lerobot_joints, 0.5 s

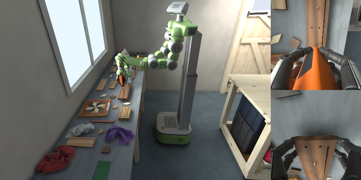R joints -22 20 34 45 51 -113 -118, 565 70 861, 0 27 -96, -100 2 0, 89, tips 19 -54 148, 18 51 147, -18 51 147, -18 -54 147. L joints 11 9 76 25 59 -143 46, 570 282 994, 0 -4 -100, -100 0 0, 14, tips 20 14 144, 18 -16 145, -18 -20 146, -18 20 146. Torso joints 736. Base. Camera 272 1643 1729, 11 -85 -51, -99 -10 -5
{"right_j1.pos": -22.4, "right_j2.pos": 19.8, "right_j3.pos": 33.9, "right_j4.pos": 45.0, "right_j5.pos": 51.3, "right_j6.pos": -112.6, "right_j7.pos": -118.2, "right_grip.pos": 71, "right_thumb_x.pos": 18.7, "right_thumb_y.pos": -54.4, "right_thumb_z.pos": 147.6, "right_index_x.pos": 18.4, "right_index_y.pos": 50.7, "right_index_z.pos": 146.9, "right_middle_x.pos": -18.4, "right_middle_y.pos": 50.9, "right_middle_z.pos": 146.9, "right_ring_x.pos": -18.4, "right_ring_y.pos": -53.8, "right_ring_z.pos": 146.7, "left_j1.pos": 11.0, "left_j2.pos": 9.1, "left_j3.pos": 75.6, "left_j4.pos": 25.2, "left_j5.pos": 58.5, "left_j6.pos": -142.7, "left_j7.pos": 45.8, "left_grip.pos": 11, "left_thumb_x.pos": 19.5, "left_thumb_y.pos": 14.3, "left_thumb_z.pos": 144.0, "left_index_x.pos": 18.4, "left_index_y.pos": -15.6, "left_index_z.pos": 144.6, "left_middle_x.pos": -18.4, "left_middle_y.pos": -19.9, "left_middle_z.pos": 145.6, "left_ring_x.pos": -18.4, "left_ring_y.pos": 19.9, "left_ring_z.pos": 145.6, "t1.pos": 735.9, "forward.pos": 0.0, "left.pos": 0.0, "turn_left.pos": 0.0}

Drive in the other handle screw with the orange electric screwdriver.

{"right_j1.pos": -22.4, "right_j2.pos": 19.4, "right_j3.pos": 34.1, "right_j4.pos": 45.4, "right_j5.pos": 51.4, "right_j6.pos": -112.7, "right_j7.pos": -118.5, "right_grip.pos": 59, "right_thumb_x.pos": 18.6, "right_thumb_y.pos": -34.9, "right_thumb_z.pos": 147.6, "right_index_x.pos": 18.4, "right_index_y.pos": 16.6, "right_index_z.pos": 142.9, "right_middle_x.pos": -18.4, "right_middle_y.pos": 15.9, "right_middle_z.pos": 142.9, "right_ring_x.pos": -18.4, "right_ring_y.pos": -13.8, "right_ring_z.pos": 142.6, "left_j1.pos": 9.5, "left_j2.pos": 11.4, "left_j3.pos": 79.3, "left_j4.pos": 21.7, "left_j5.pos": 63.9, "left_j6.pos": -150.0, "left_j7.pos": 37.6, "left_grip.pos": 0, "left_thumb_x.pos": 17.9, "left_thumb_y.pos": -16.1, "left_thumb_z.pos": 124.5, "left_index_x.pos": 18.4, "left_index_y.pos": 27.6, "left_index_z.pos": 112.6, "left_middle_x.pos": -18.4, "left_middle_y.pos": 28.3, "left_middle_z.pos": 111.5, "left_ring_x.pos": -18.4, "left_ring_y.pos": -28.0, "left_ring_z.pos": 111.5, "t1.pos": 736.2, "forward.pos": 0.0, "left.pos": 0.0, "turn_left.pos": 0.0}
